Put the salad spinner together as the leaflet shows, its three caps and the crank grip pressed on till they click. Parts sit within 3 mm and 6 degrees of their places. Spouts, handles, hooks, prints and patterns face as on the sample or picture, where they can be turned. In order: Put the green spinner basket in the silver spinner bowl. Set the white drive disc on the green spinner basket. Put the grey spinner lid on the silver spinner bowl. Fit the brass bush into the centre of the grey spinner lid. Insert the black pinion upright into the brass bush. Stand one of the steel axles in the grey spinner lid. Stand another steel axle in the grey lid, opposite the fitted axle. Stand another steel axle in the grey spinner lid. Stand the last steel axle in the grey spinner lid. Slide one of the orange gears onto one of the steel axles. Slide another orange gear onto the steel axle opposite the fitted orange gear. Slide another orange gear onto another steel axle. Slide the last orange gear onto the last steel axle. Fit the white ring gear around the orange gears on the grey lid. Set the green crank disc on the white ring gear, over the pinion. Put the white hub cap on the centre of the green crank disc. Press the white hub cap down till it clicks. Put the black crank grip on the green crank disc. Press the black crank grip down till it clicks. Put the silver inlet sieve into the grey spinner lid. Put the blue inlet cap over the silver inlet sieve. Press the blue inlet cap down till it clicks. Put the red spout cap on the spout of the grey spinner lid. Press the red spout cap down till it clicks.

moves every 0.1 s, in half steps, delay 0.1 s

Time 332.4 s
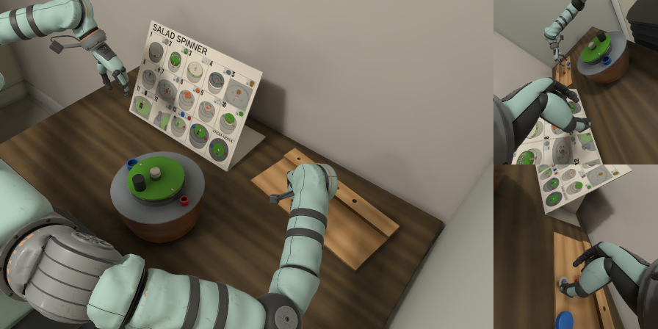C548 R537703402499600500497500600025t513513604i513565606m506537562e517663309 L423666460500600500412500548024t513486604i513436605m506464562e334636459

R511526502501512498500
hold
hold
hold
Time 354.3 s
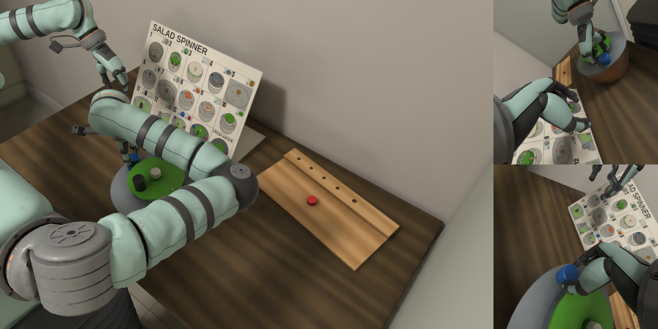C548 R438684416497598481514519597018t513518604i513561605m505537553e500649365 L423666460500600500412500548024t513486604i513436605m506464562e334637459

R499496492511500499500
R499498492521500497500
R499500489524500497500
R498502490522500495500e503532484
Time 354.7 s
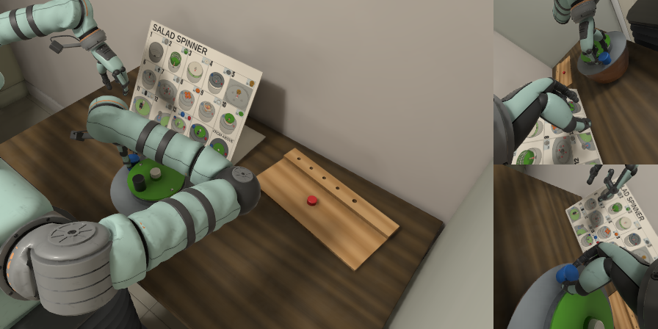C548 R438684416498599487514513598018t513518604i513561606m505537553e501650364 L423666460500600500412500548024t513486604i513436605m506464562e334637459

R500504494514500499500
R501504498
R500504500
hold
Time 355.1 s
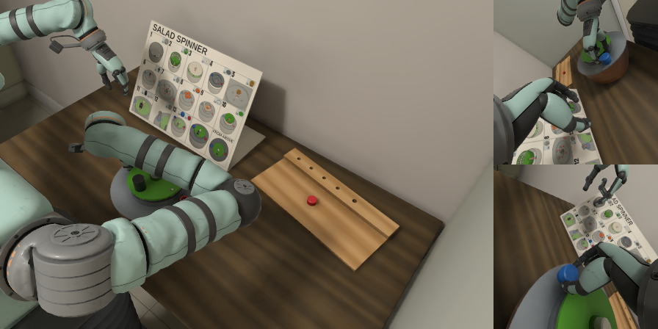C548 R438685415499600500515500599018t513518604i513561606m505537553e502655361 L423666460500600500412500548024t513486604i513436605m506464562e334637459

hold
R501498498
hold
hold
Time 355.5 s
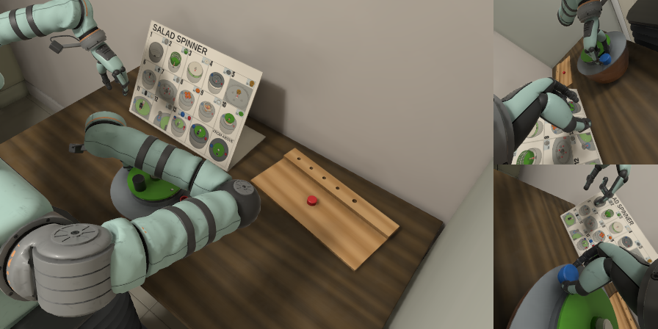C548 R438685415499600500514500599018t513518604i513561606m505537553e501656361 L423666460500600500412500548024t513486604i513436605m506464562e334637459

R500496497t500508498i501491498
Rt500503500i500497500
R500494497t500499500i500501500
Rt500499500i500502500
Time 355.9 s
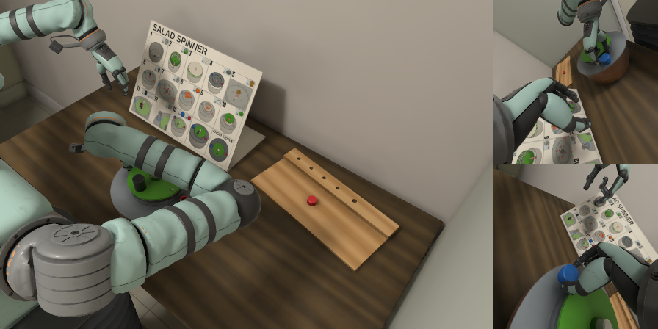C548 R438685416499600500515500599019t513517604i513561606m505537553e501656361 L423666460500600500412500548024t513486604i513436605m506464562e334637459

Rt500499500i500502500
Rt500498500i500502500
Rt500496500i500504500m500500501
Rm500499505
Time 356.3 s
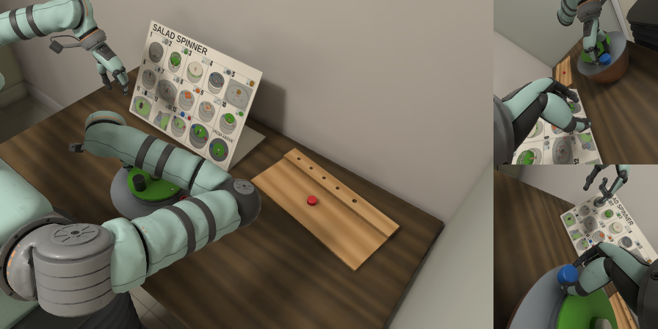C548 R438685416499600500515500599022t512516605i513563606m505537553e501655361 L423666460500600500412500548024t513486604i513436605m506464562e334637459

Rm500500505
R500494497m500500505
R500482497m500500505
R500472497501500498500
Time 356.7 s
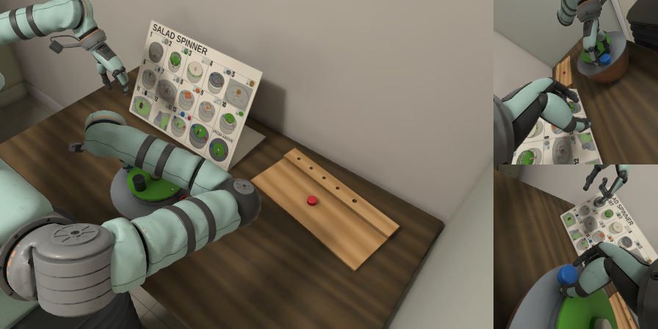C548 R438685416499600500515500599027t512512605i513567606m505537558e501655361 L423666460500600500412500548024t513486604i513436605m506464562e334637459

hold
R501494498
R501500498
Rt500506500i500494500
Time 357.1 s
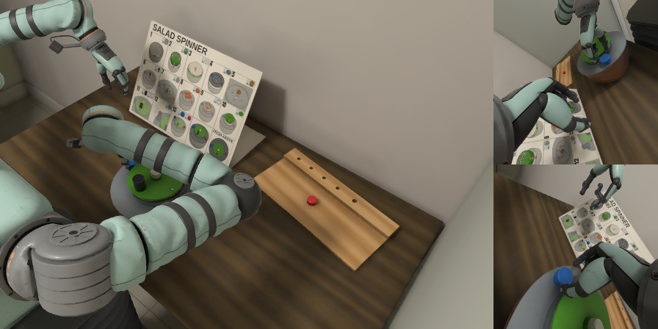C548 R438682416500600500514500599027t512512605i513567606m505536562e502652362 L423666460500600500412500548024t513486604i513436605m506464562e334637459

Rt500511500i500489500
Rt500512500i500487500
Rt500511500i500487500
Rt500509500i500493500
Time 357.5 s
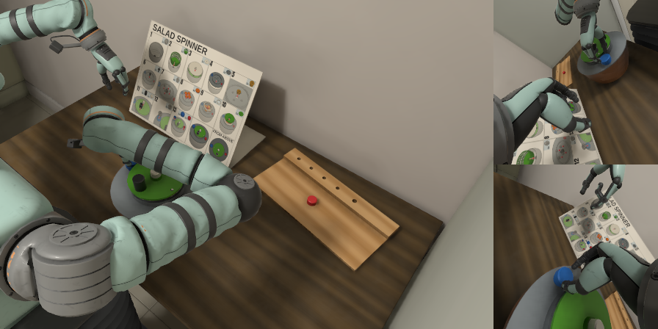C548 R438682416500600500515500599013t512521605i513557606m505536562e502653362 L423666460500600500412500548024t513486604i513436605m506464562e334637459

R500496497t500503500i500495500
Rt500502500
Rt500505498i501493497
Rt500502500i500499500
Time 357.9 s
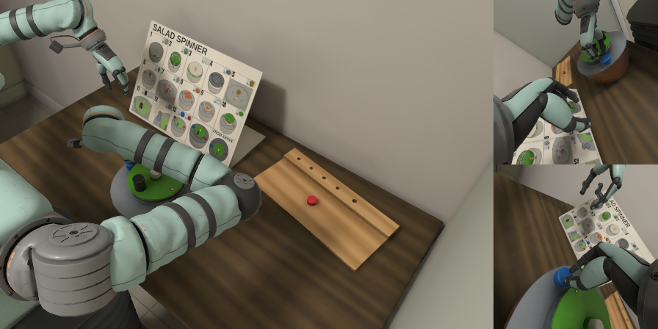C548 R438682416500600500515500599003t512528605i513549606m505536562e502653362 L423666460500600500412500548024t513486604i513436605m506464562e334637459

Rt500501500i500501500
hold
hold
R500498497
R500502497
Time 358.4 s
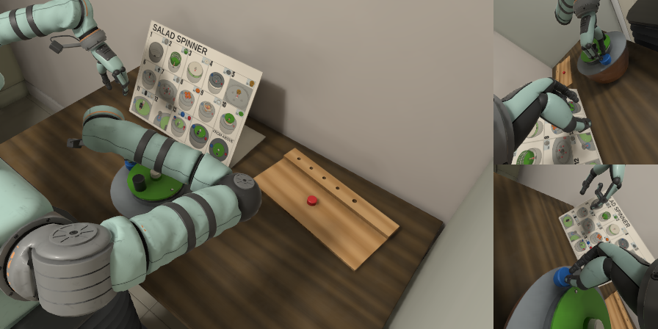C548 R438682416500600500514500599000t512530604i513548605m505536562e502653362 L423666460500600500412500548024t513486604i513436605m506464562e334637459

R500506497
R500506497
R501508496
R501512496
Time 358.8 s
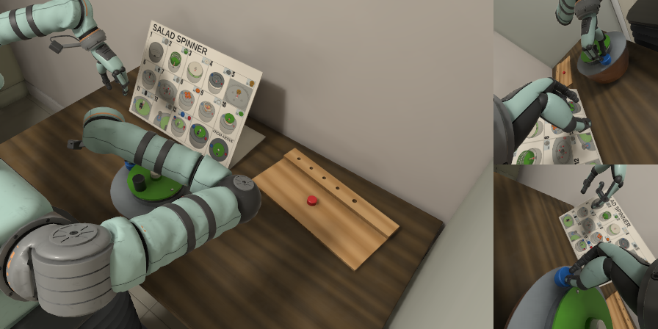C548 R438683416500600501515499599000t512530604i513548605m505536562e501653362 L423666460500600500412500548024t513486604i513436605m506464562e334637459

R501516496
R500518497i500501500
R500522497
R501526496
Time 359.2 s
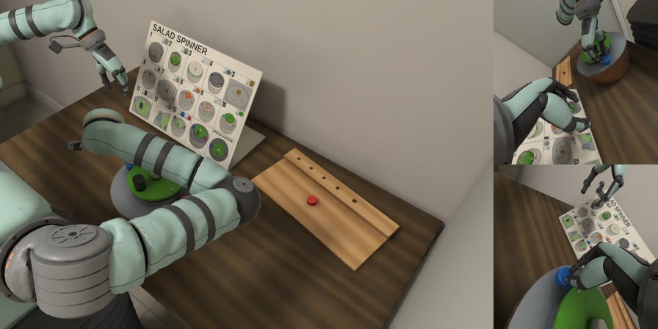C548 R438683416500600501514499599000t512530604i513548605m505536562e501654362 L423666460500600500412500548024t513486604i513436605m506464562e334637459

R500530497t501501500
R500536497t501507498i501493498m500500499
R502498501500500500500t502514496i503486495m500500497
R502500501t503520492i504480491
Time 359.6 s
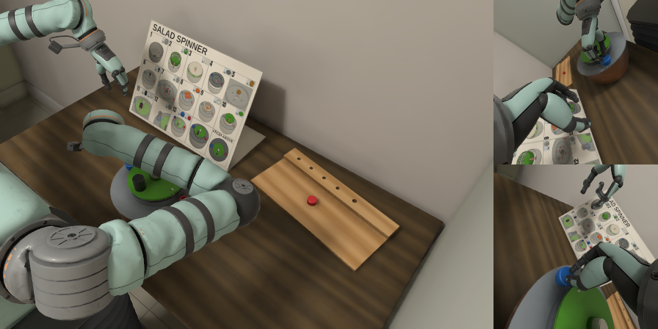C548 R438683416500600502515498599000t512530604i513549605m505537562e501654362 L423666459500600500412500548024t513486604i513436605m506464562e334637459

Rm500500497 L500496500
Ri502485493m500500497
hold
Rm500500497
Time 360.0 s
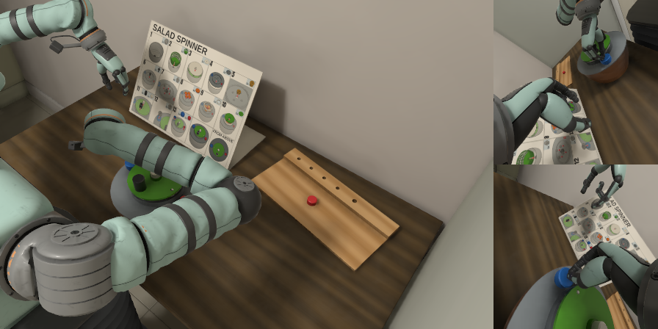C548 R438683416500600502515498599000t513537602i515543604m505537558e502654362 L423666460500600500412500548024t513486604i513436605m506464562e334637459

R503494497t500493502i498505501m500500505
R510476498500498500500i499505501
R524458497500496497500t500491502i498508502
R555460494500494494500t500489501i499511501
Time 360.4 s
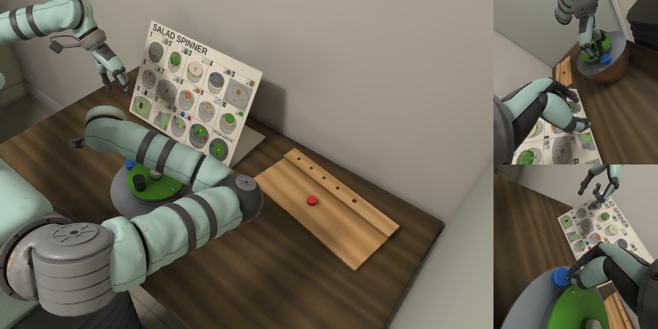C548 R440680416500600501514499599000t512532604i514547605m505536561e502653362 L423666460500600500412500548024t513486604i513436605m506464562e334637459

R583472492500492494500t500486500i499514500
R599482492500492494500t500487500i499512500e547504427
R602488492500492494500e540510423
R600498494500492494500e533512425
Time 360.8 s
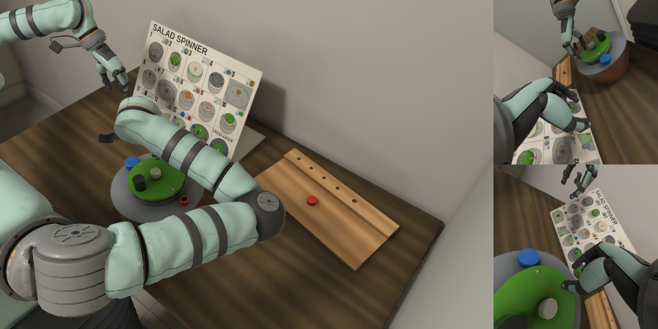C548 R458675415504600501508499600019t512517604i513562605m505537562e512649350 L423666460500600500412500548024t513486604i513436605m506464562e334637459

R599510495499492492500i500501500e526516427
R597520494499492492500
R595524494501492493500
R595530494501492493500
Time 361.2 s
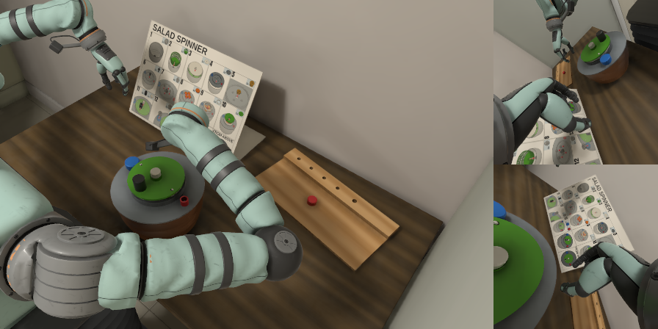C548 R478677415508600501502499600023t512515604i513563606m505537562e518652334 L423666460500600500412500548024t513486604i513436605m506464562e334636459

R595534494499492492500
R593534493499492492500
R592534494501492493500
R592534494501492493500
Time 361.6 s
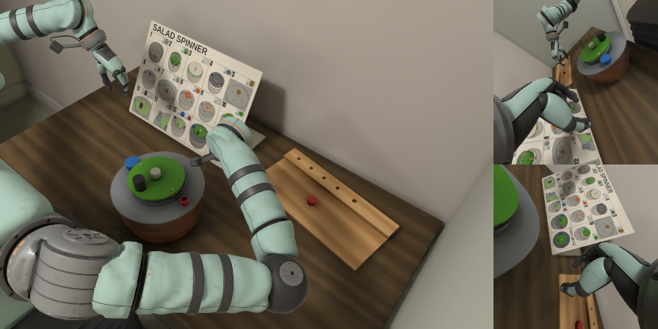C548 R502686414514599501495499600023t512515604i513563606m505537562e519655322 L423666460500600500412500548024t513486604i513436605m506464562e334637459

R592536494501492493500
R592536494501492493500
R592534494501492493500
R592534494501494493500
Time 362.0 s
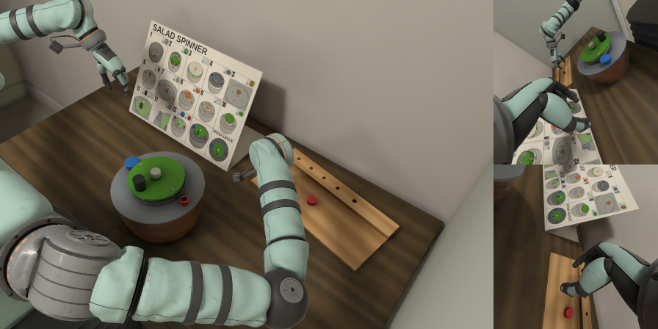C548 R523695413518598503488500599023t512515604i513563606m505537562e519657316 L423666460500600500412500548024t513486604i513436605m506464562e334637459

R592534494501494493500
R592534494501492493500
R586534495501492493500
R564538497501492493500
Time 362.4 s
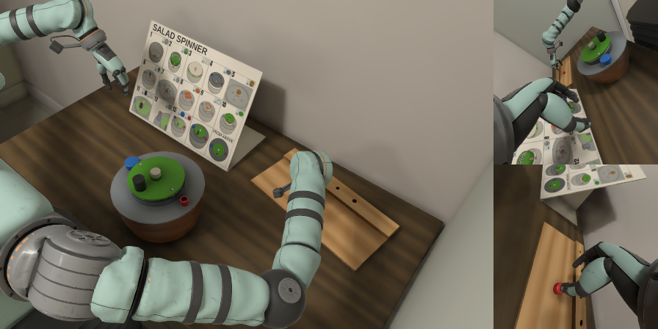C548 R544703412522598504483500599023t512515604i513563606m505537562e518659317 L423666460500600500412500548024t513486604i513436605m506464562e334637459

R538538499501494493500
R514522499
R501504498
hold
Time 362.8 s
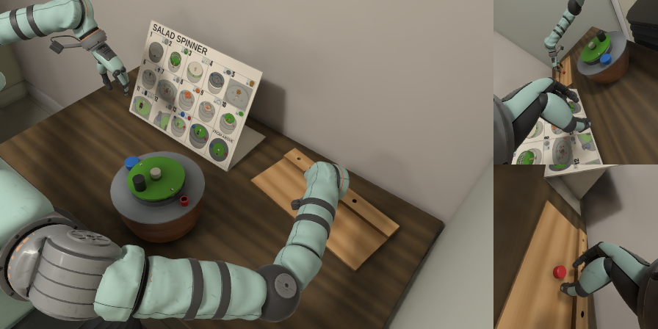C548 R552710412525597505479500598023t512515604i513563606m505537562e517662321 L423666460500600500412500548024t513486604i513436605m506464562e334637459

hold
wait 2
R497496500
hold
hold
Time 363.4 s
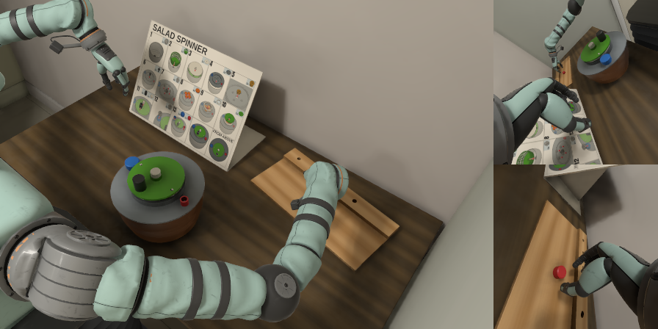C548 R552710412525597505480500598023t512515604i513563606m505537562e517662321 L423666460500600500412500548024t513486604i513436605m506464562e334637459

hold
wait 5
R495514506
R494530513
R498532509
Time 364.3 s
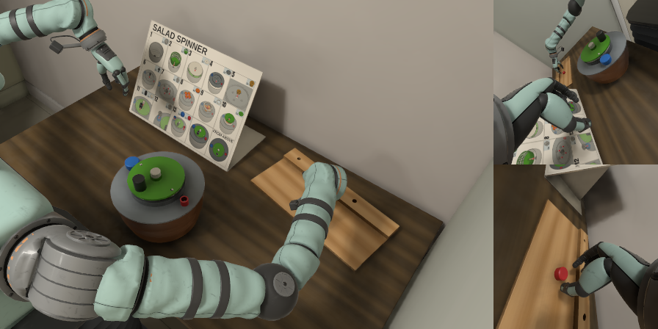C548 R551712413525597505480500598023t512515604i513563606m505537562e516663322 L423666460500600500412500548024t513486604i513436605m506464562e334637459

R499526502
R497512497
R497500497
hold
